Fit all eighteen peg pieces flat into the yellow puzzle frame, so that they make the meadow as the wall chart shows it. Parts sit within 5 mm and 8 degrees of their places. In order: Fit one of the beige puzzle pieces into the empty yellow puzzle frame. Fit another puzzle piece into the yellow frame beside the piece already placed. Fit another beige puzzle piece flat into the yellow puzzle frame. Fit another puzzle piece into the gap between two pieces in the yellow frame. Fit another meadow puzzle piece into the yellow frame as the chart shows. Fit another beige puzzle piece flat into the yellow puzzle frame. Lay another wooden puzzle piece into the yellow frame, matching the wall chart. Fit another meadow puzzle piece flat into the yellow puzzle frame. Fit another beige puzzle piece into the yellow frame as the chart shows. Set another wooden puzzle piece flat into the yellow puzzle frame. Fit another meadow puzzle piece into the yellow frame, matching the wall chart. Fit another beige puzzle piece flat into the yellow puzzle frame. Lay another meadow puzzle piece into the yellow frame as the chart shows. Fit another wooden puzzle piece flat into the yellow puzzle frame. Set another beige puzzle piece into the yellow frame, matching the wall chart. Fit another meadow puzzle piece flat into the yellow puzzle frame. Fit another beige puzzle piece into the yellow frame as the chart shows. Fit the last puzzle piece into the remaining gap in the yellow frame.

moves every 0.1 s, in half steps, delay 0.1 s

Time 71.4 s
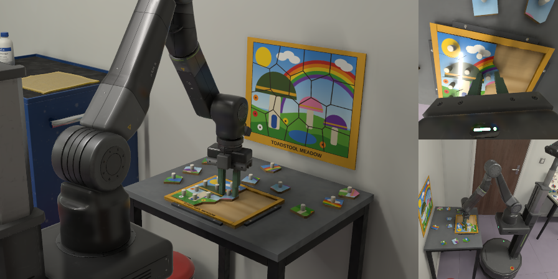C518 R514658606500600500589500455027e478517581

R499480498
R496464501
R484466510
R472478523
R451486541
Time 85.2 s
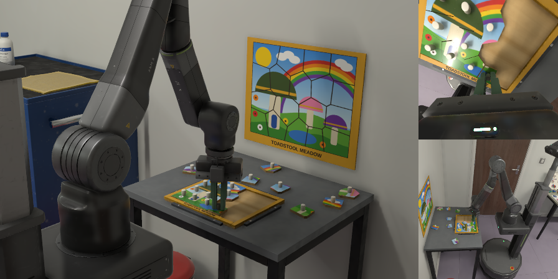C518 R506657583500600500598500482010e477511572

R497502497500500500517
hold
hold
hold
hold
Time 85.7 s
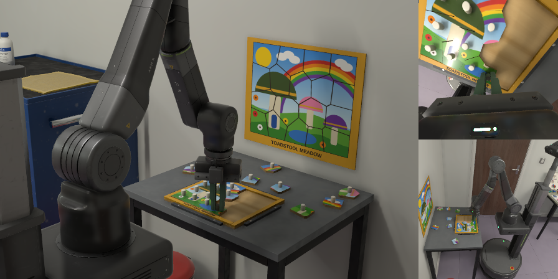C518 R506658583500600500598500482014e477512572

R500500500
R500496500
R499480498
R501466502
R507466514502504499500
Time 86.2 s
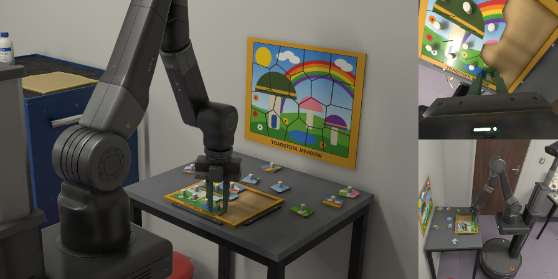C518 R506656583500600500598500482027e476511571

R518476532502506499500
R532486559504508501500
R544492580504512501500
R552492590504516499500
R553492593506516498500
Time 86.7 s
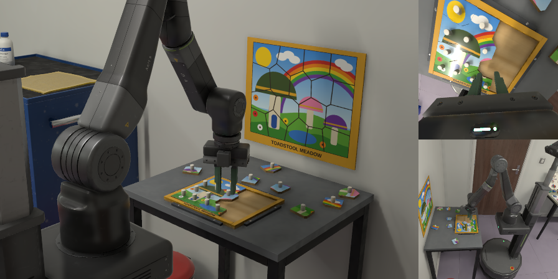C518 R513650595500600502597500476027e475510571

R553492593506514498500
R552494592506514498500
R552496592506516498500
R553498593506516498500
R553500593505514496500
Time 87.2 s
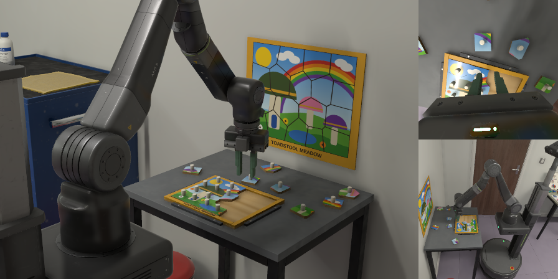C518 R529649624502600507592500460027e481521584

R553502593505514496500
R552504592506516498500
R552506590506516498500
R548504585505514496500
R542504574505512496500
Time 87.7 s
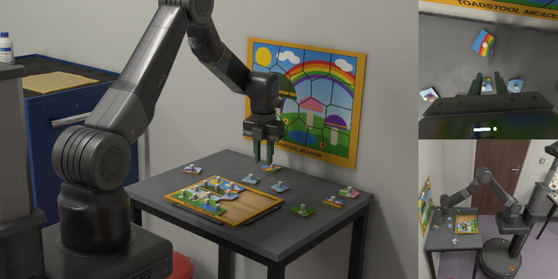C518 R542650647505599509586500449027e487532593

R530512553506508498500
R517518530504504499500
R507512512
hold
hold
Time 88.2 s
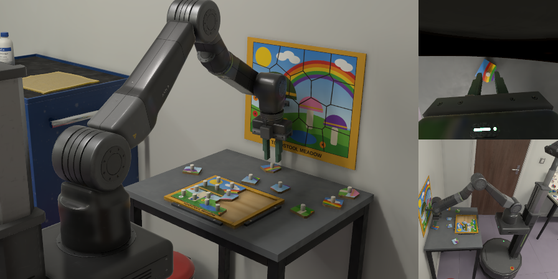C518 R549653660508599511582500443027e490542600

hold
R499512498
R499522496
R499522496
R499516498
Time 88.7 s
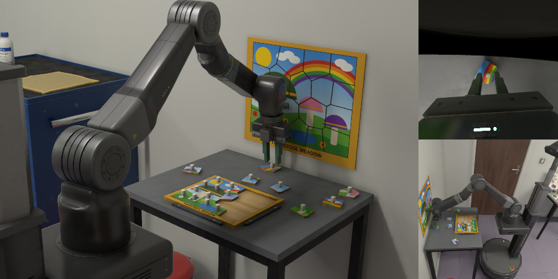C518 R549657660508599512582500443027e491544601

hold
R499502498500502500473
hold
hold
hold
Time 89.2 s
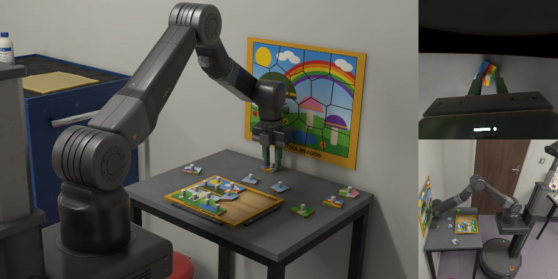C518 R549659660508599512582500442027e491545602

hold
hold
R499496498
R499482498
R499468496
R491454482500510500500
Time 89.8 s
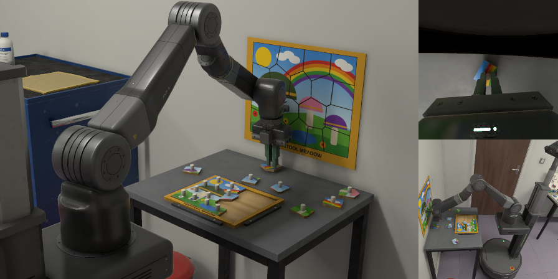C518 R549656660508599512582500442010e491544601

R483452459500524500500
R471464432500540500500
R462482407500554500500
R456492397500562500500
R455496393498564501500
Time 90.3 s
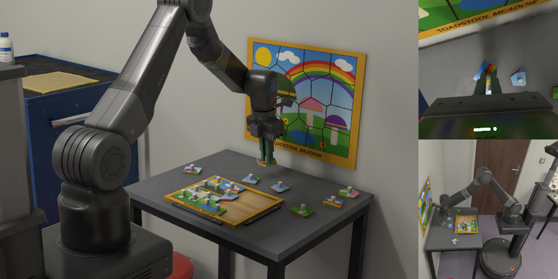C518 R542648643512599509557501418010e485530592

R454500391498566501500
R455502393498566501500
R457504401500560500500
R462506414500552500500
R473508437498538501500
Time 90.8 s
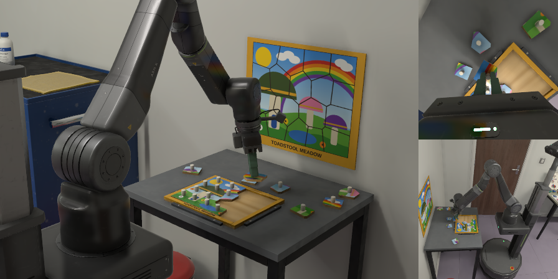C518 R530648615514599501502501400010e479518581

R484512463498522501500
R491524482500510500500
R495532493
R499522498
hold
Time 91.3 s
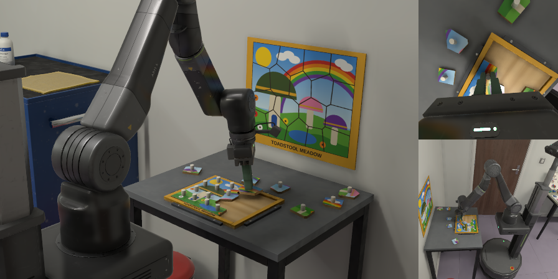C518 R527654608514599498487500401010e480518580

hold
hold
R498498501
R496500501500502500500
R496502499
R497504499
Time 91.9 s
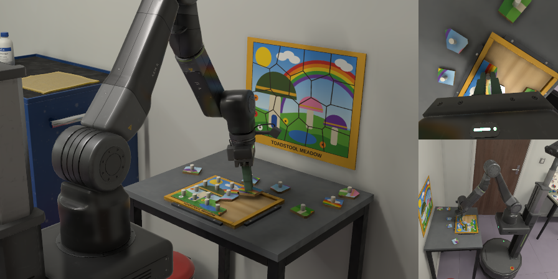C518 R527655608514599498486500401010e480518581

R499506498
R499508498
R499508503
R498504505
R499502503
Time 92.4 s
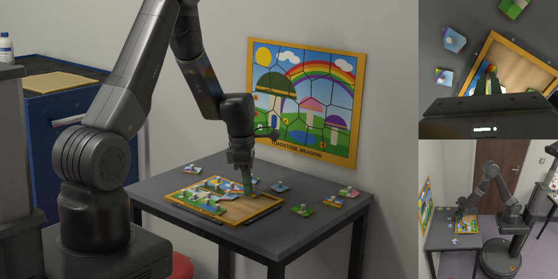C518 R527657609514599498486500401010e481520583

R497502499500500500517
hold
hold
hold
R500496500
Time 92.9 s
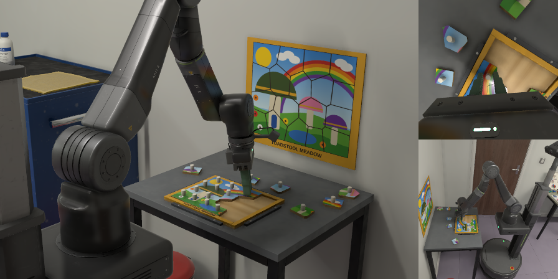C518 R527657609514599498486500401027e481520583

R500480500
R504466499500498500500
R519466499500492500500
R540478500500486500500
R572486506500476500500
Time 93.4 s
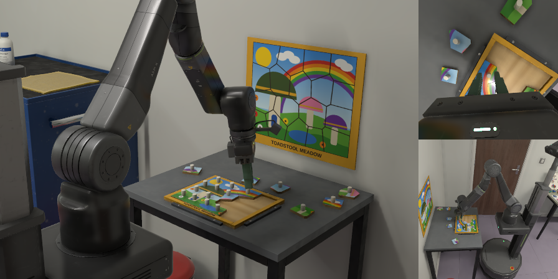C518 R529652609514599498489500401027e480517580

R600490506500466500500
R613492508500462500500
R617494506500460500500
R618496508501458497500
R618498508501458497500
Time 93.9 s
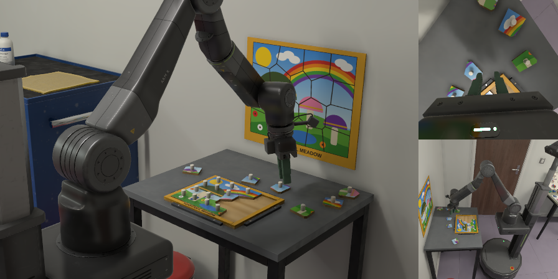C518 R555650612513599502519500402027e493524578

R616500509500460500500
R615502507500460500500
R607504508499462498500
R594506506501466497500
R565512504501476497500
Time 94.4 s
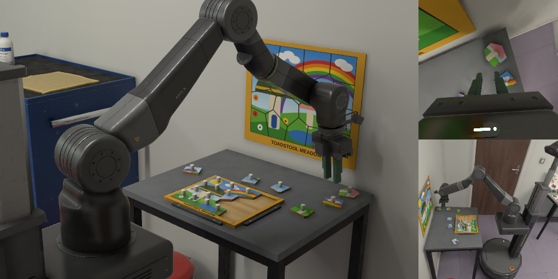C518 R587650615511599507554500416027e511539578

R537518502500486500500
R515512501
hold
R498496501501500497500
hold
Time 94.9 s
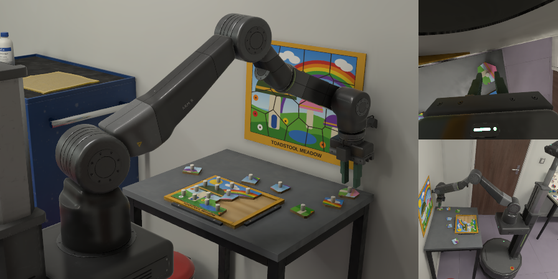C518 R597654615510599509564500424027e518548579

hold
hold
hold
R496498501
hold
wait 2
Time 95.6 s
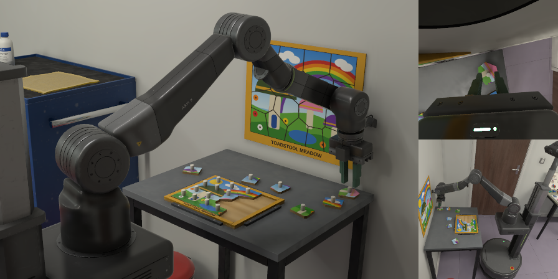C518 R597653616511599509565500424027e517548579

R497508499
R497520499
R498522501
R498516501
R497508499
R497502499500500500473
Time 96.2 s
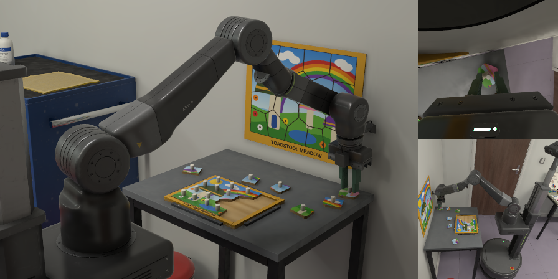C518 R597658616511599509565500424027e518550579

hold
hold
hold
hold
hold
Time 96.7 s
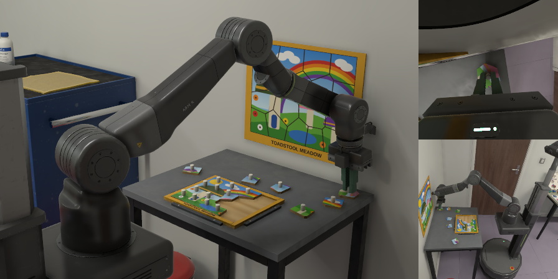C518 R597658616511599509565500424011e519551580

R497496499
R497484499
R496468499
R482454496500494500500
R461452491500484500500
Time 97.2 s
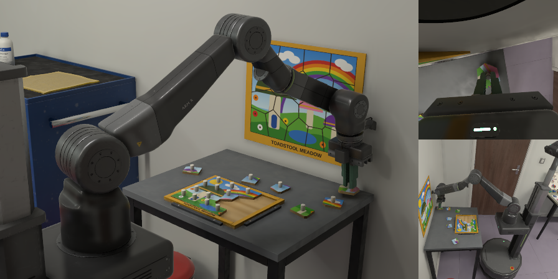C518 R596654616510599509565500424010e518549579

R433464484500474500500
R409482478500464500500
R397490474500458500500
R394492472498458501500
R395494474498458501500
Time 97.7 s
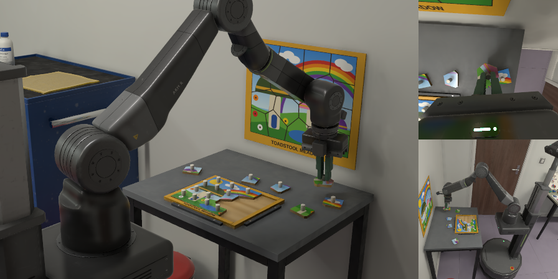C518 R575647610508599512585500447010e506532574

R395494474500456500500
R394496472501456502500
R392498473499458503500
R395500474498458501500
R395502474500458500500
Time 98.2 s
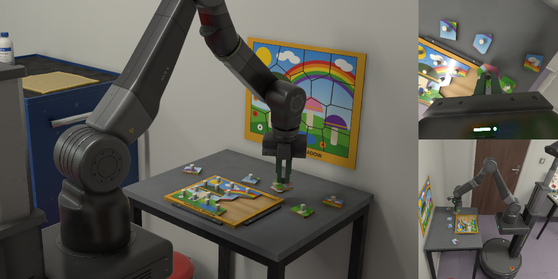C518 R546647603502599514599500485010e493518569

R394504472501458502500
R395504474501458502500
R404504475500460500500
R415506478500466500500
R439508484498476501500
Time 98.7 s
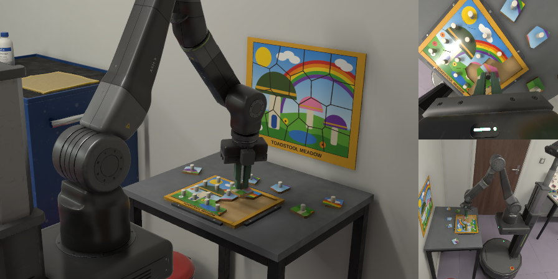C518 R519648596497599514597499524010e480510566

R464512490498484501500
R485522495
R495532498
R497522499
hold
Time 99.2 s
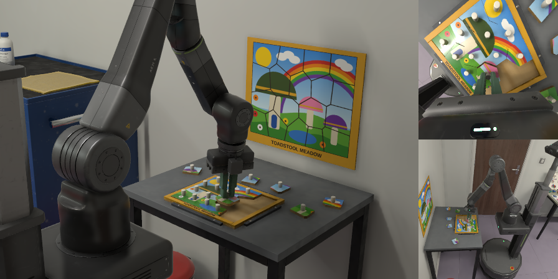C518 R512654594495599512594500534010e479511569

hold
hold
R500500500
hold
hold
R499502498
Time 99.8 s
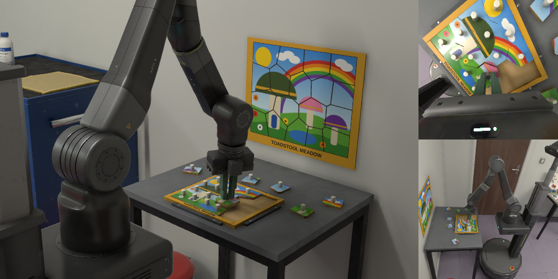C518 R512654594495599513594500534010e480512570

R499506498
R499510498
R498510501
R494506502
R492502503502500499500
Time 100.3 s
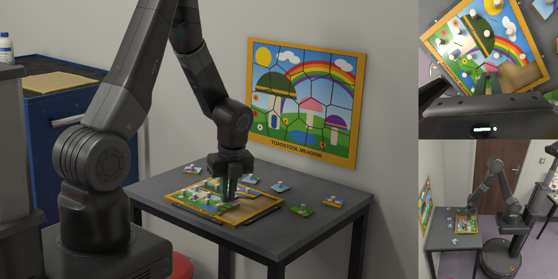C518 R512656594495599513594500534010e481513571

R496502499
R497502499501500502517
hold
R498500501
hold
